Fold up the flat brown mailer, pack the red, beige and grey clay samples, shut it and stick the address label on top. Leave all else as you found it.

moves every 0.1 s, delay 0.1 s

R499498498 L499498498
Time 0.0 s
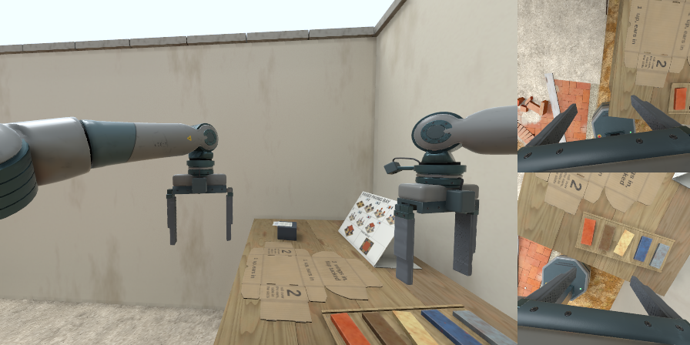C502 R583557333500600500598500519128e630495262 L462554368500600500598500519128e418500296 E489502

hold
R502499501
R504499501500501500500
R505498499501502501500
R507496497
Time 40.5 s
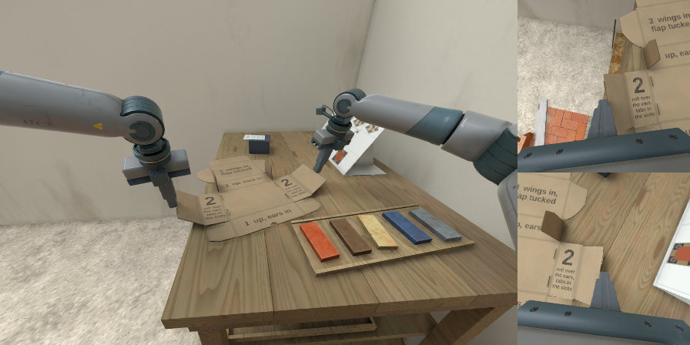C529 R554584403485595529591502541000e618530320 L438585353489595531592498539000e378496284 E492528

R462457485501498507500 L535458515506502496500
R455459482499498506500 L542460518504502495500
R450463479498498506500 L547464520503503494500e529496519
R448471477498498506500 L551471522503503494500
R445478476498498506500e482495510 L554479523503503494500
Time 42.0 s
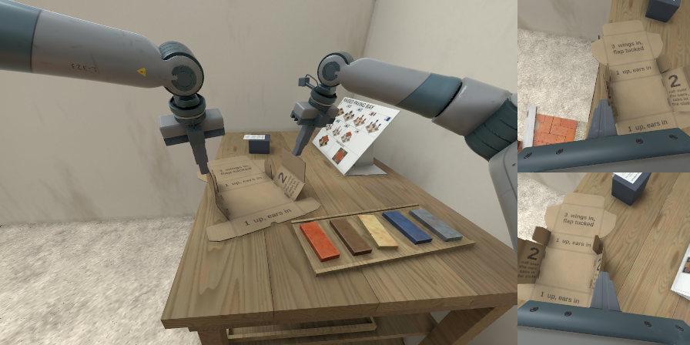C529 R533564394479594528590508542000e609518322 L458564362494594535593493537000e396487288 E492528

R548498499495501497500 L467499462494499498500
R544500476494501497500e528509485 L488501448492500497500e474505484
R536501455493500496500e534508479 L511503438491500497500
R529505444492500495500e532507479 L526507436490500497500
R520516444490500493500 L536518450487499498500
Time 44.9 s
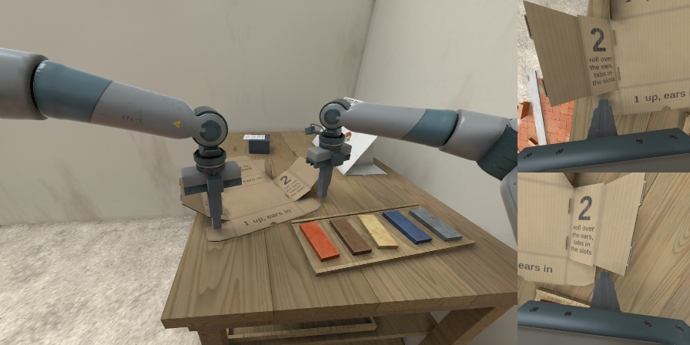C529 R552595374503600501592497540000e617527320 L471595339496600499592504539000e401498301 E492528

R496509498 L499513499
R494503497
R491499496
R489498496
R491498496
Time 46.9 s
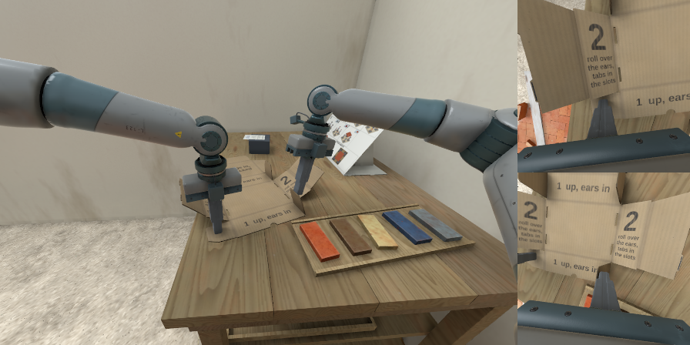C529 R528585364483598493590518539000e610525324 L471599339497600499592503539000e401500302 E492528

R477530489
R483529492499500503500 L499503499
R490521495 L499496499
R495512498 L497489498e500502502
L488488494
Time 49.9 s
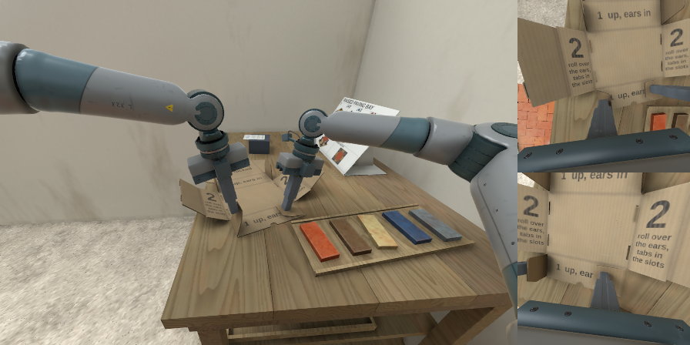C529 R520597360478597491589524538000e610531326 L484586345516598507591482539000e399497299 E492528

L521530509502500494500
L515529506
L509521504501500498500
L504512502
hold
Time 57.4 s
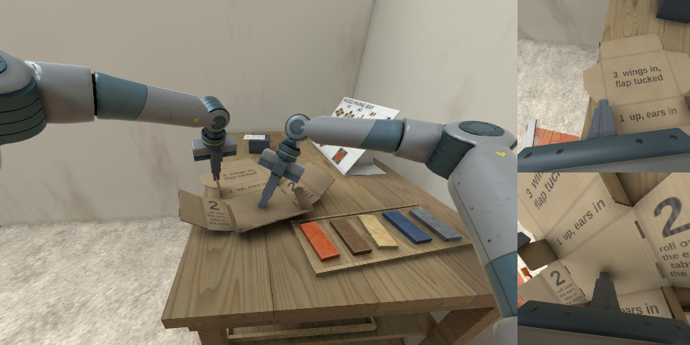C529 R501597364460590484589534468000e601531331 L460587393486592537593500536000e411503308 E492528

L511480473488500495500
L512482470487500495500e500503502
L513487467486500495500e500504503
L514493465486500495500e499506504
L514499465488500496500e497507503
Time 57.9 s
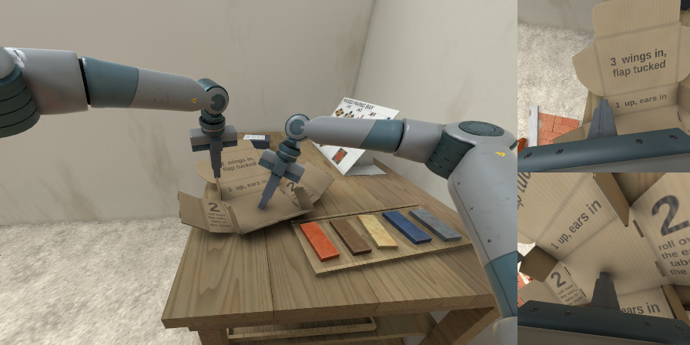C529 R501598363460590484589533469000e601532331 L464580384491597523593500537000e411501307 E492528

L513505466491500497500
L511510470494500498500
L509514473
L508515477
L506514481
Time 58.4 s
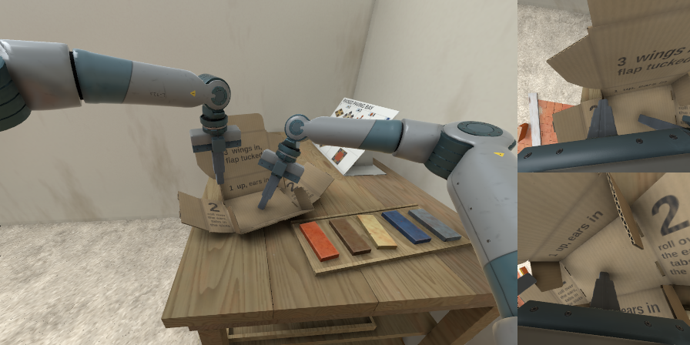C529 R501598363460590484589533469000e600532332 L469579371495599513593500536000e410499306 E492528

L503512488
hold
hold
L498505501
hold
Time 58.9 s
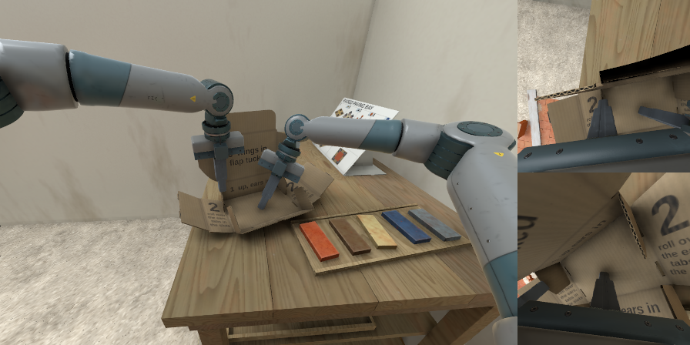C529 R501598364460590484589533468000e600532332 L471582366496599511593500536000e409499305 E492528

hold
R499497499 L498504502
R500485499499501498500
R502478501499507495500
R506474502500514493500
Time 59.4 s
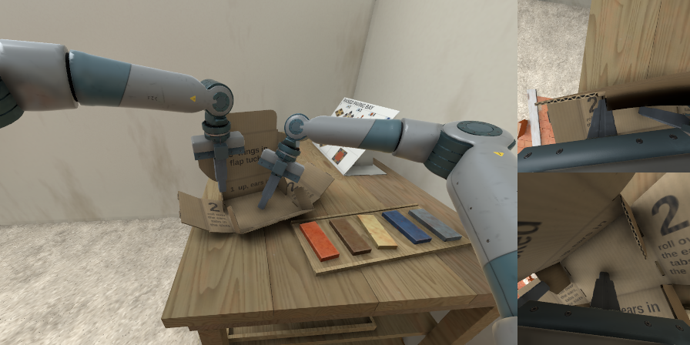C529 R501597363461590483589532468000e600531331 L471582366496599511593500536000e409499305 E492528

R508475504500519490500
R510478505500522489538e494476495
R510479505499523488500
R511479505500523488500
R511479505500523488500
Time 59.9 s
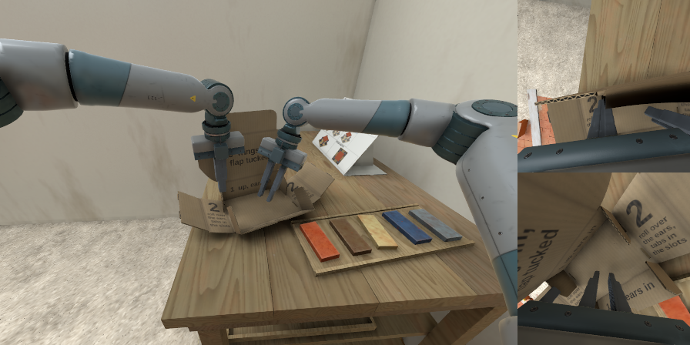C529 R504588364469595491582522447036e598520328 L471582365496599511593500536000e409499304 E492528

R511479505500523488500
R511479505500523488500
R511479505499523488500
R512479504499523488500
R514479503499523488500e483481495
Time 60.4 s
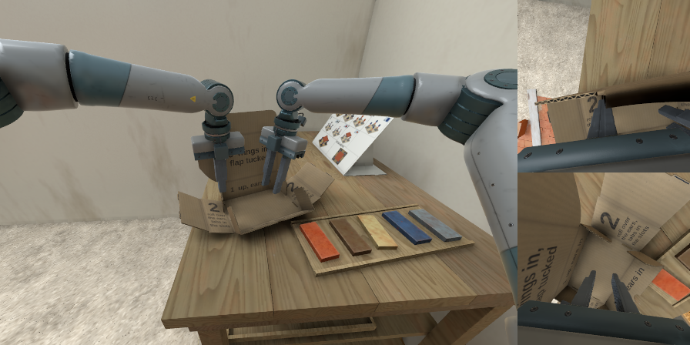C529 R509581366483599498564509424038e593509325 L471582365496599511593500536000e409499305 E492528

R521479500500522488500
R530480496500521489500
R543483488500515492500
R554492481500509495540
R552511478500504497540e546511485
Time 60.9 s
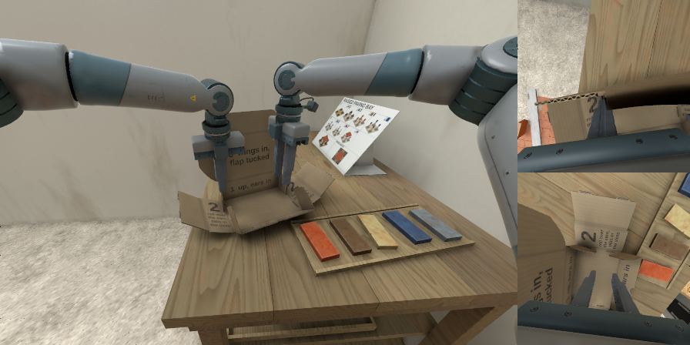C529 R518573366498600500540501408038e592500320 L471582365496599511593500536000e409499304 E492528

R541529480500501499531e540519492
R520529494
R504519510
R493506522
R488498528
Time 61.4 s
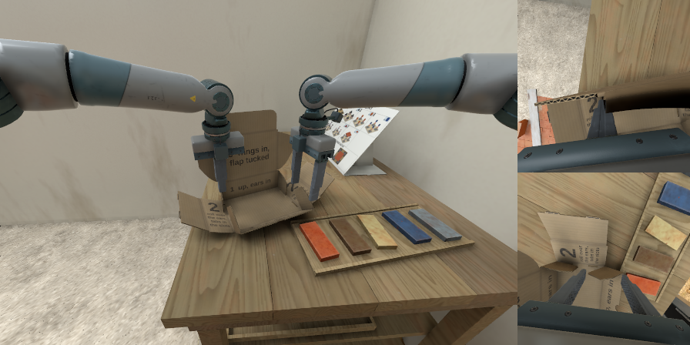C529 R532580361499600500537500407083e604503316 L471582365495599511593500537000e408499305 E492528

R487497530
R487500530
R487508530
R489514528
R492517521
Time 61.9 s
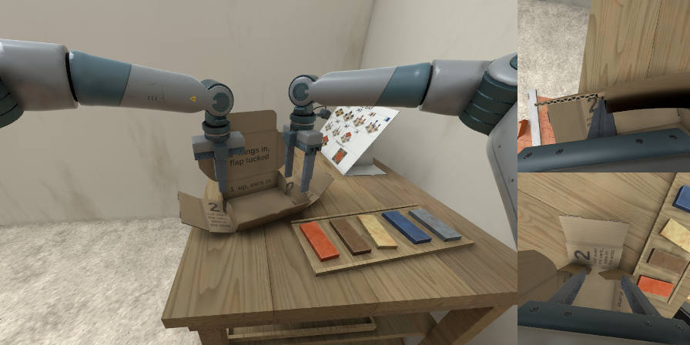C529 R528580372500600499537499407083e596505322 L471582366496599511593500536000e409499305 E492528

R495518514
R498516507e497513508
R500514502501500500487
R502513500
hold
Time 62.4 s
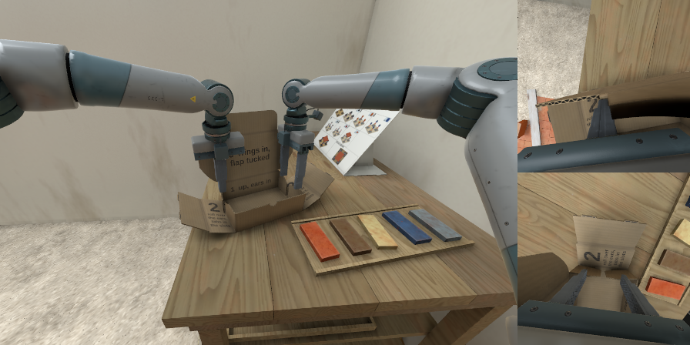C529 R525582378500600499537499407069e591507325 L471582366496599511593500536000e409499305 E492528

hold
hold
hold
R502511499500500499500 L499496502
L499490502
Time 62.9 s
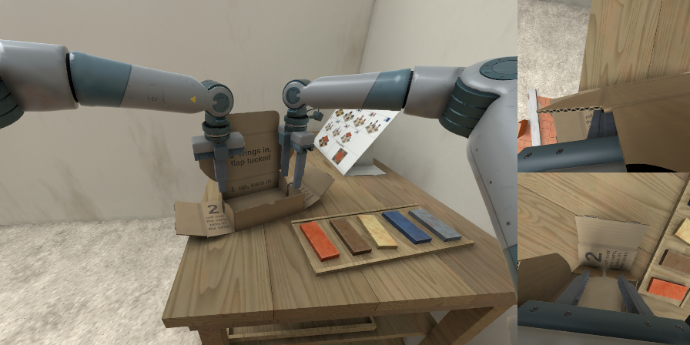C529 R525582378499600500537500407068e592507325 L471582366496599511593500536000e409499305 E492528

L499479502e502498500
L498469499500500499500e499494496
L489463485497499497500
L478464469494498494500
L466469457493497492500
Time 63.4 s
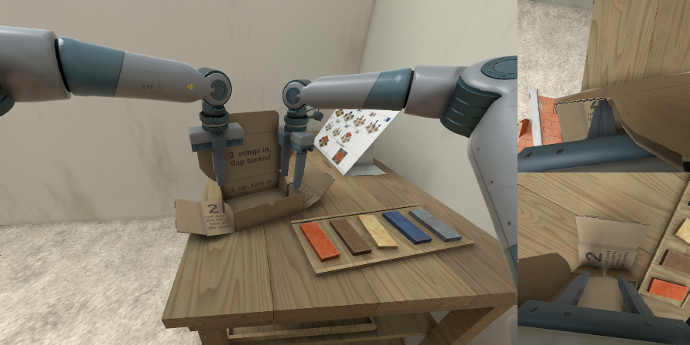C529 R525582378499600500537501407068e592506324 L470575365496599511593499537000e408496302 E492528

L459476452493498492500
L454486451495499494500e437507467
L451495452497499495500e438510464
L449504453499500497500e439514462
L451513456e442519464
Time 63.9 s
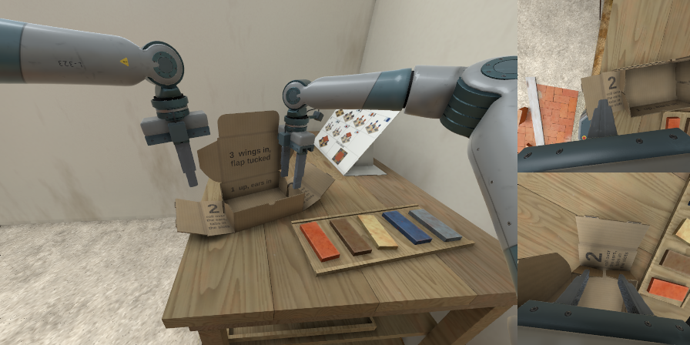C529 R525582378499600500537501407068e592507325 L454567347506600504592493539000e387494289 E492528

L461530466500500499500e453526477
L473546478e465531491
L484560487e476534505
L491564494499500500500e483535512
L496558497e490532516
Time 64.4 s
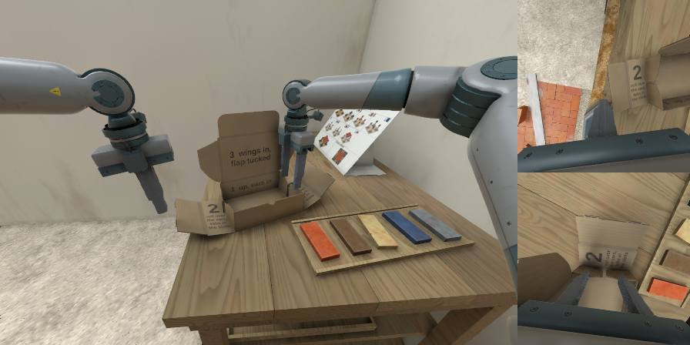C529 R526582378500600500537501407068e592507325 L440579335508600504592491539000e369501279 E492528

L501545499e495526516
L510521504501500499500e503516516
L518499507502500498500e509506514
L518477508504500498500
L513464506506499499528
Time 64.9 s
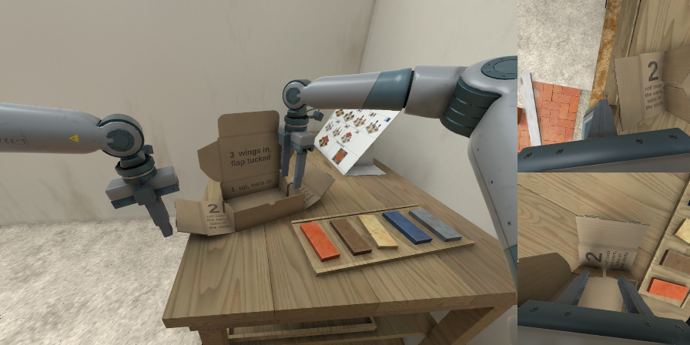C529 R526582378500600501537501407068e592506325 L441595335509600504591490539000e368507282 E492528

L511458505508499500500
L514458506509499500540
L523462510510499500528e512484500
L530468513511498499500e518484505
L537475516513498499500e523484510
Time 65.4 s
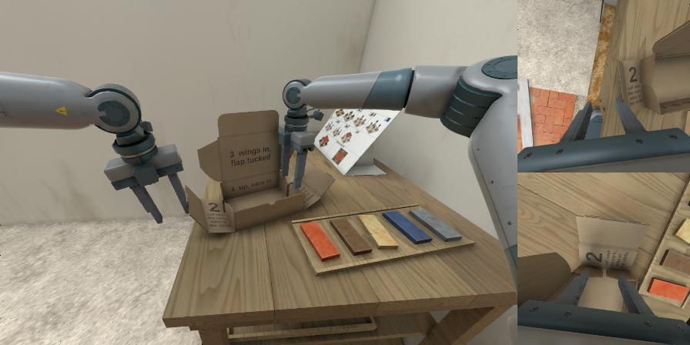C529 R526582378500600501537501407070e592506325 L446581337510598514591485539055e371500280 E492528

L540482517515497499504e526485512
L543487518516497500500e530485515
L543491518516497500500e535485518
L544494519516497501500e541485520
L543498519515497503500e547485522
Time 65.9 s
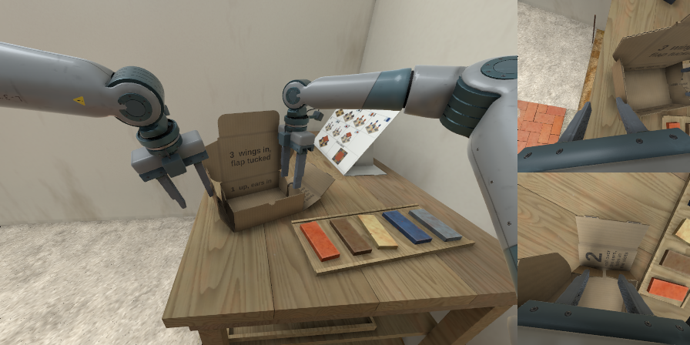C529 R526582378500600500537501407068e592506325 L461574344509594534589477539059e382491282 E492528

L541505518515496504500
L539511517515496505492
L534520514512497504500
L530526512507499504500
L520528508501500507500
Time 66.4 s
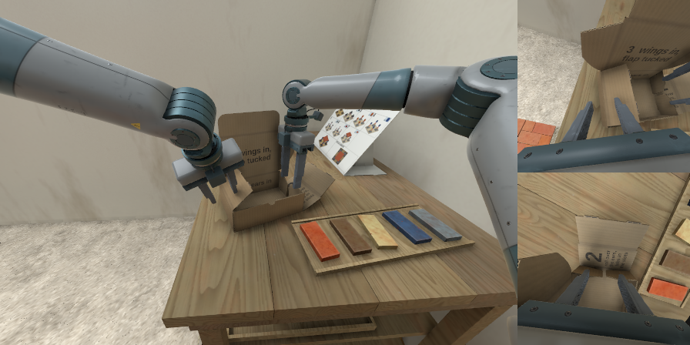C529 R525582378500600500537500407068e592507325 L476576351502585552589474539051e401484289 E492528

L511526505496500512497e546511529
L503524502494500515500e545510525
L500521500493500516494
L498520499494500514500
L498519500495500511497
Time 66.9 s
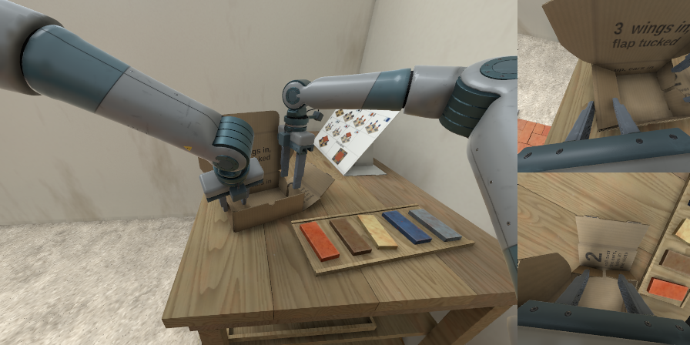C529 R525582378500600500537500407068e592507325 L481587352489586550591489539043e417485296 E492528

L498514501497500507500
L497509500498500504500
L495504499
L491500497499500501482
L490497496
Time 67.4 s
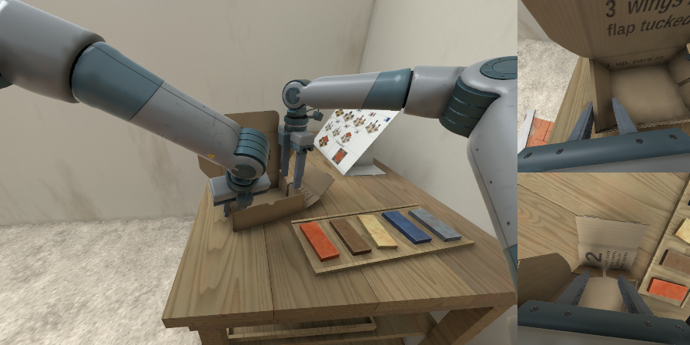C529 R525582378499600500537500407068e592507325 L481592352480586546592500539040e424486299 E492528

L491496497500500500490
L492495497499500500490
L493496498499500501490
L494497498499500502490
L496497499499500502492
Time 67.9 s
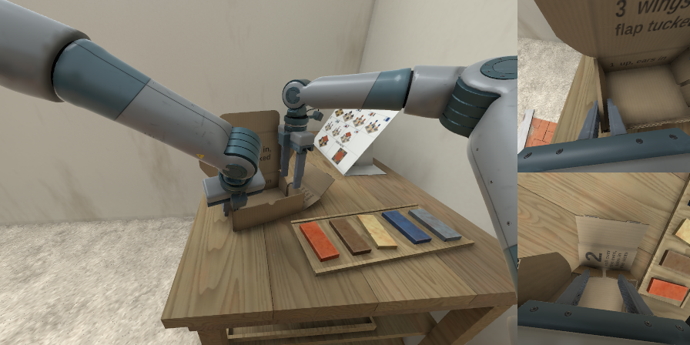C529 R525582378499600500537500407068e592506325 L478591351482587547592498539016e420486298 E492528

L497498499499500502494
hold
hold
R501500499 L498498500500500501497
R500491498500499500500 L498498500500499500497
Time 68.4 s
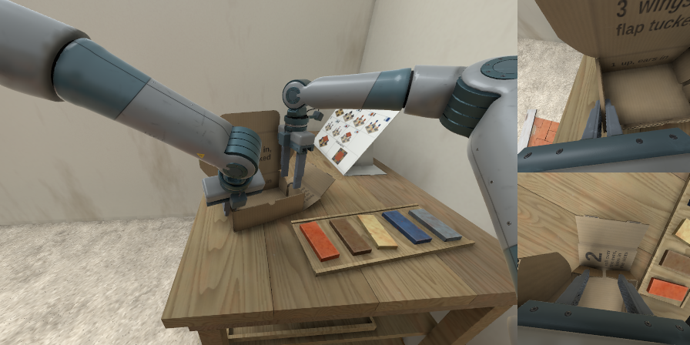C529 R525582378499600500537500407068e592506325 L478591351481587546592500539009e420486298 E492528

R494487497500493502500 L498497500500499500497
R485485495501487505500 L498497500500499500497
R478486493501481508500 L500496499500500500500
R475488491501479509460
R475490491501478509460
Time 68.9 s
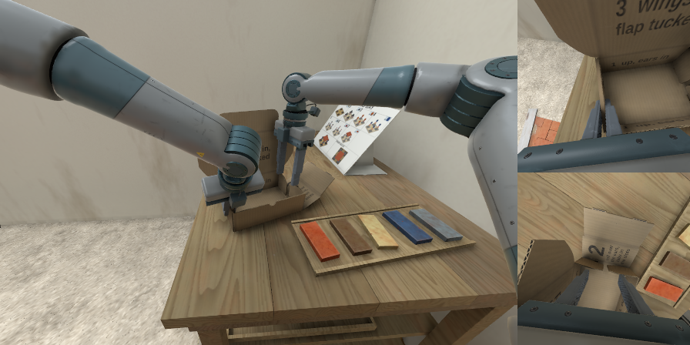C529 R521578376494600500550503413069e592506324 L477591350480587546592500540009e420485297 E492528

R474490491501477509460e500514508
R474491491501477509466e500515508
R474490491501477509500e498516509
R474490491501477509500e498518510
R474490491500477510500e497519511
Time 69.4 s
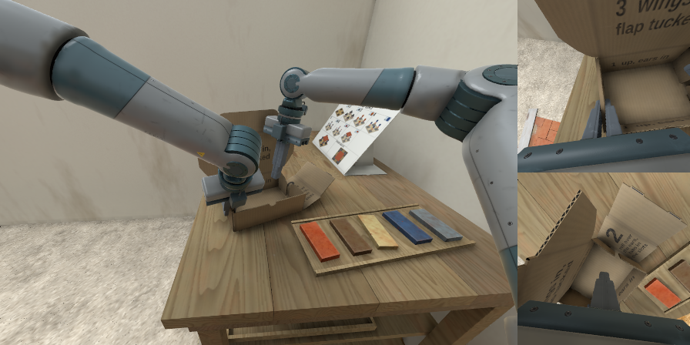C529 R511575373483598497573511433000e592509325 L477591350480587545592500540009e420485297 E492528

R473491490500478510500
R470491489501478509500
R461493484501481508500
R451495480501485506500
R442497475500491504500e466507513
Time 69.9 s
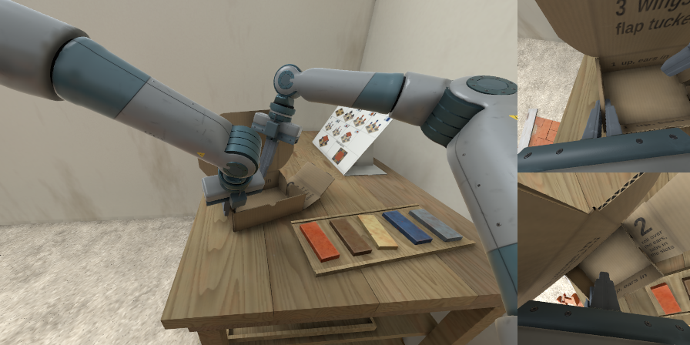C529 R499573368472596491588522457000e590513328 L477591350480587546592500540009e420485297 E492528

R438501473e460504512
R442510474e462506512
R451519478e468512512 L499498500
R468524485 L500500500
R483524492 L500502500
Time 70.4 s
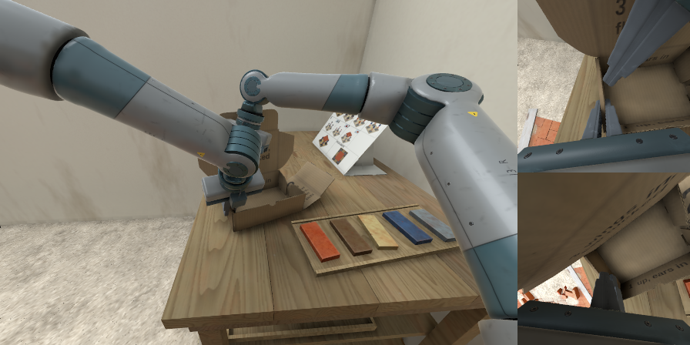C529 R478576359471595490590523462000e576512332 L477591350480587546592500540009e421485297 E492528

R494522496 L500503499
R498520498 L500503499
R499518499
hold
hold
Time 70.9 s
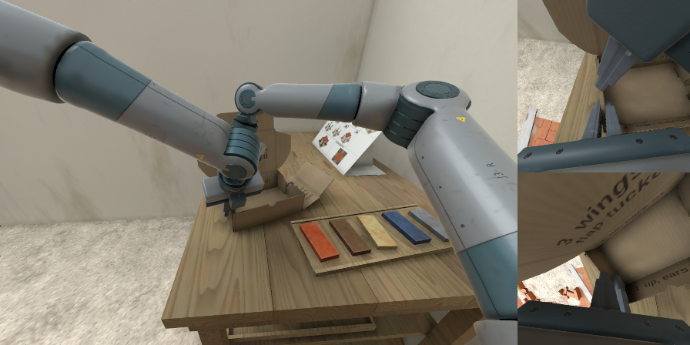C529 R475581359469595490589525462000e574515334 L477592351480587546592500540009e420486298 E492528

hold
R500518499
R499519499
hold
R499519499
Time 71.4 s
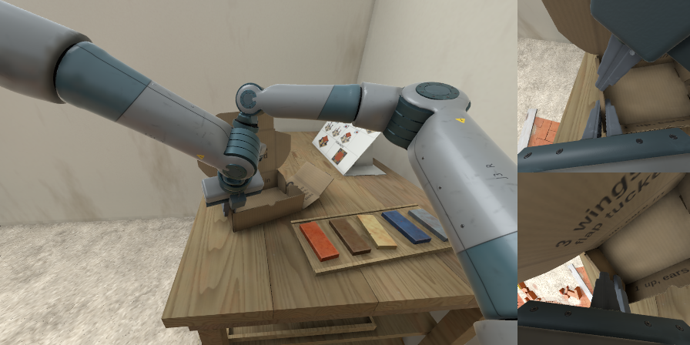C529 R475581359468594490589526462000e574515334 L477592351480587546592500540009e420486299 E492528

hold
hold
hold
R499520499
R499521499
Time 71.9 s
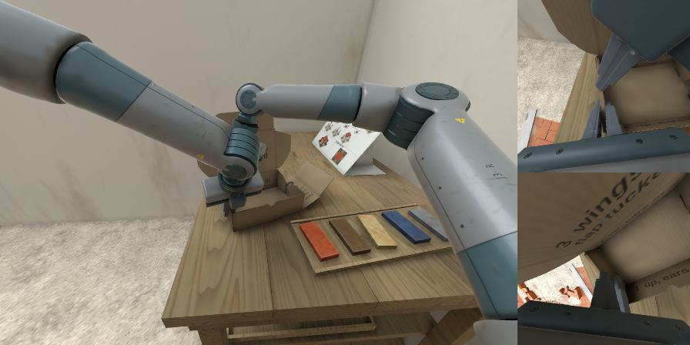C529 R475581359468594490589526462000e574515334 L477592351480587546592500540009e420486299 E492528

hold
R499521499
L500501499500500500508
hold
hold
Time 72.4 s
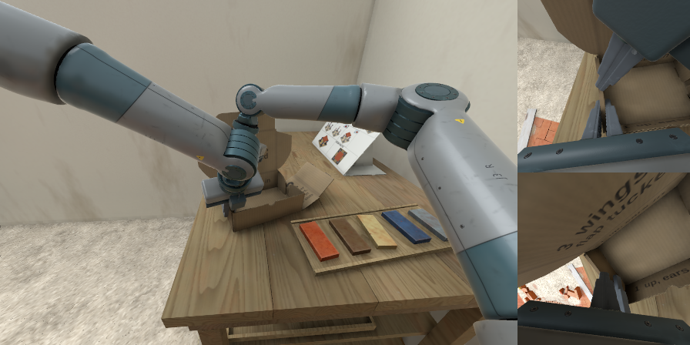C529 R475581359468594490589526462000e574516334 L477592351481587546592499540009e420487299 E492528

R499520499
hold
hold
hold
hold
L499499500
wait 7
R499502499 L499499500500500500510
R501484500500499497500 L499498500500500500519
R510467503501496497500 L500495500
R522453507503492497500 L500490499
R542458512505487497500e519493494
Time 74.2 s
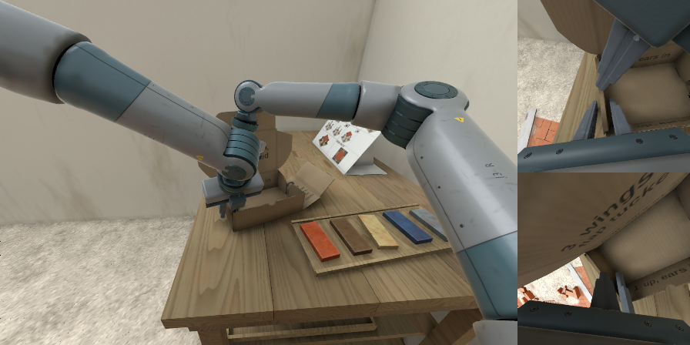C529 R475578358470595489590524463000e574514333 L477592350481587546592500540028e420486297 E492528

R558473518506482496500e528501495 L501491498499500500500
R568487523506479495500e535509496 L502481496496500499500
R572492526507477494500e536513497 L503466494493500497500
R573493525507477494500e535514497 L504452491491500496500
R574493524507477494500e535514496 L505449490489500495500
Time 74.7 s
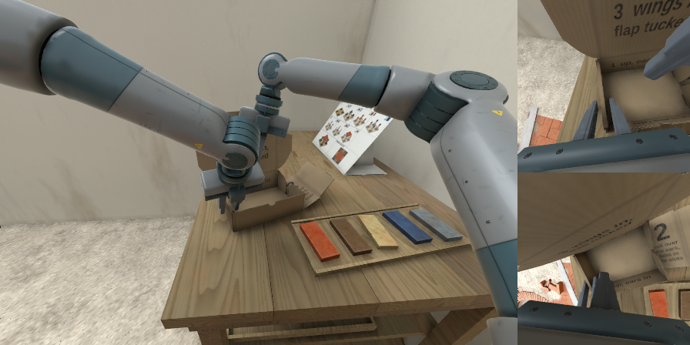C529 R496568366478597490597521487000e584511329 L478586349482588543592500540028e418484295 E492528

R574494525507477494500e534515495 L510462498490502490500
R574494526507477494500e533515494 L515478508490503485500
R574496526506479494500e533516493 L518492516491504482500
R573497525505482495500e533517493 L519498520492504480472
R573500524504486496500e533518492 L520502521493504479500
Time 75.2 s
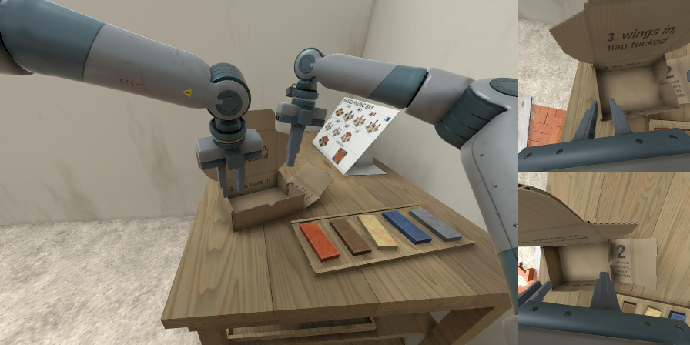C529 R526566376487599494597514519000e597514326 L482573350496595531592492538028e409486294 E492528

R573501523503489497500e532520492 L519507520493503479500
R573504522502490498500e531521492 L518519519492503479500
R570508521501491499500e529523493 L516532518492502480500
R558525518501493499500e527528495 L513545514493501483500
R543543513e525534498 L509551509495501487500
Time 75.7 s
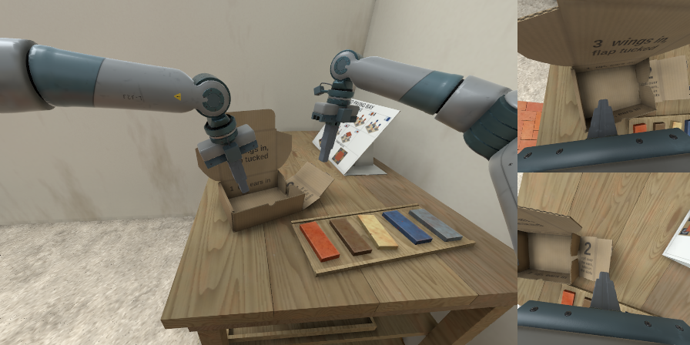C529 R555567385491599496593510536000e609518321 L490578358524595519589471536000e400501302 E492528

R527559508501498499500e523539500 L504540505
R516566504e520541501 L502523502499500496500
R508561501 L500508500
R503550500 L500501499
R500532499
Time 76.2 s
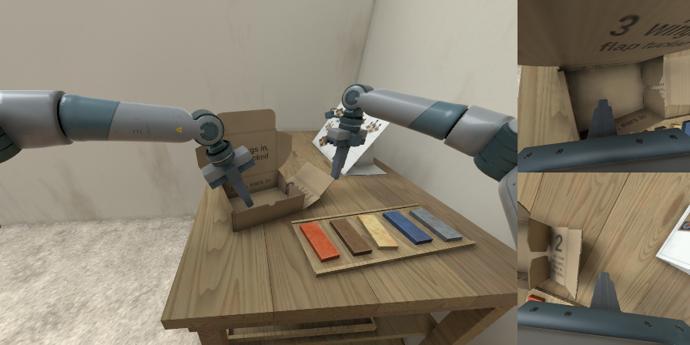C529 R567589389492600496591509539000e617529320 L492593360534593515585463537000e396513307 E492528

hold
hold
hold
hold
R490491494500500501500 L500505499
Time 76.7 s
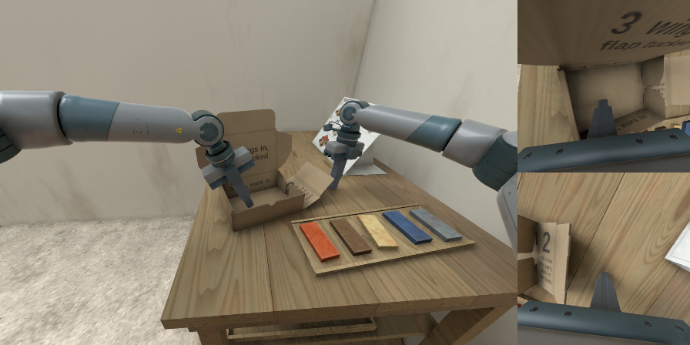C529 R567597389492600496591509539000e619533320 L492593360535593515585462537000e396513307 E492528

R483483490500500502500 L500512498
R482470490501500504500 L500518497
R487461493503500505528 L499518498
R489456494505501506500e507493493 L499513499
R487457493506501507540e509493491
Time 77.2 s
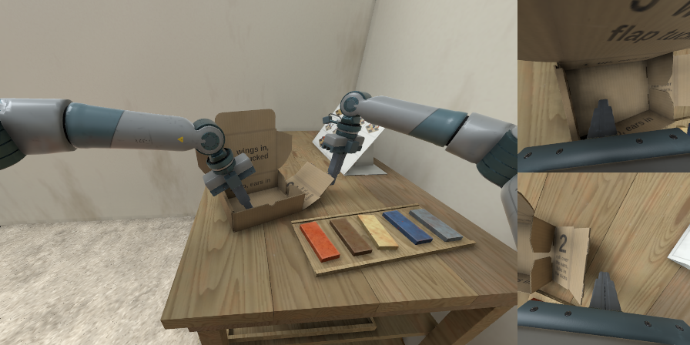C529 R562588387488599498591512540015e619531319 L493598360535593515585462537000e396515308 E492528

R479462490507501508528e510495491
R471468488507501509500
R464475485508502510500
R460481483509503511504
R458486481510503512500
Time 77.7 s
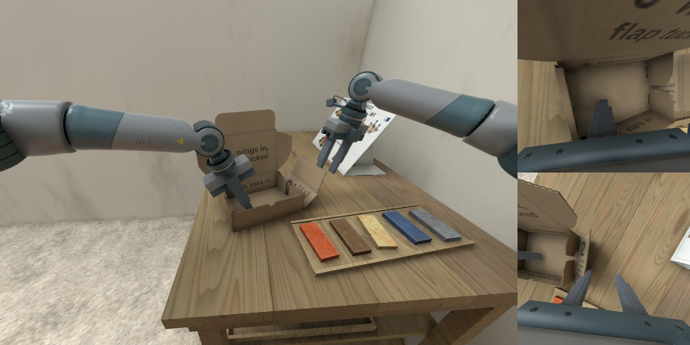C529 R553576383477597508590518539060e623527316 L492598360535592515585462536000e396516309 E492528

R457490481510503512500
R456494480511503511500e513511492
R457498481512503510500e511510493
R458504482514504508500
R461511483514504507492
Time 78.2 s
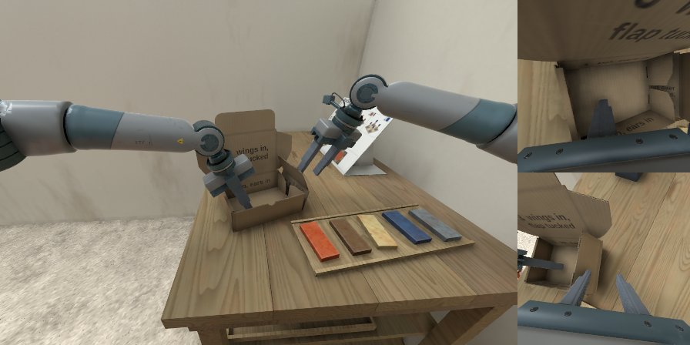C529 R536573376464590525589525538060e628528312 L492598360535592515585462536000e396516309 E492528

R465520484511503506500
R471527486507501503500
R479528490506499496500
R488526494506499489496
R495523498507499485500
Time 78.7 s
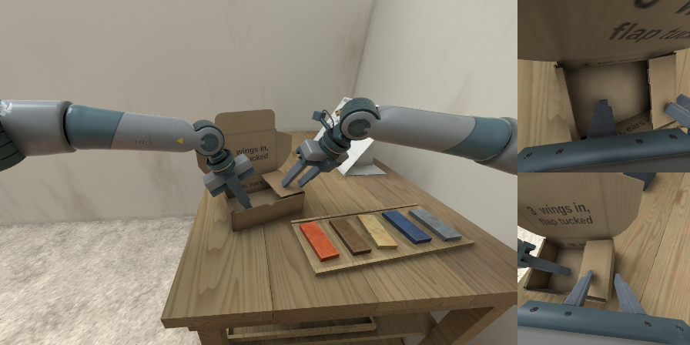C529 R525582370462584538589523539047e628530312 L492598360535592515585462536000e396516309 E492528

R500522500506500484495e480499517
R502523501505500485500e481500516
R501519501504500488497
R502513501
R502508501
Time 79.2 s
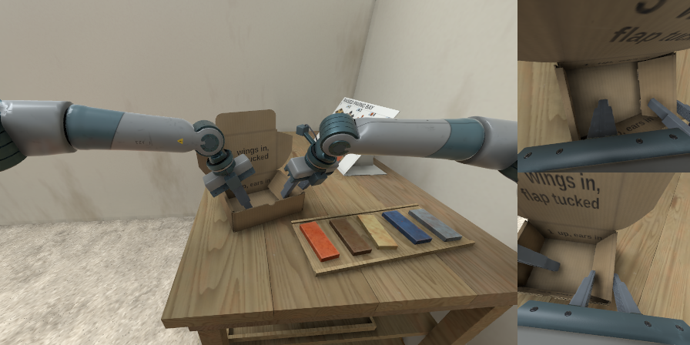C529 R525590370478586545592503540040e622527317 L492598360535592515585462536000e396516309 E492528

R505504503
R508500504500500499482
R510497505
R508495504500500499490
R508494504500500499490
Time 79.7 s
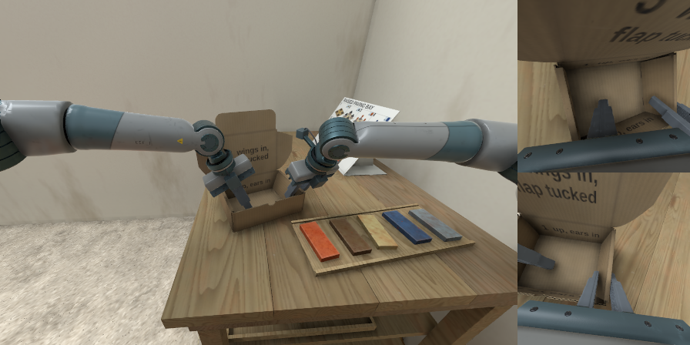C529 R526592371479587545592501540023e622528317 L492598360535592515585462536000e396516309 E492528

R507494503501500498490
R504495502501500498491
R503496502501500498492
hold
R500496501501500499496
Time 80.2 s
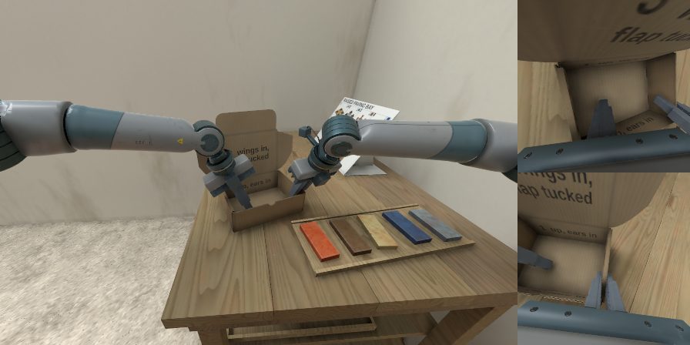C529 R528591372479587545592501540009e623528316 L493598360535592515585462536000e396516309 E492528

hold
hold
R500496501500500500504
R500496500500500500508 L499500499
L499490499
